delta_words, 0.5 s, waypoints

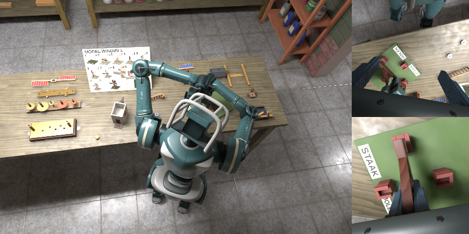R 284 1374 866, -1 100 -1, 84 1 55, 13. L 194 1144 676, 0 100 0, -96 0 28, 110. Base. Camera 1472, 6 88 46, 100 -7 0

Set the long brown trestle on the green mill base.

R right 1 down 14 away 1 tipaway 0 close 13 L right 0 B500500500
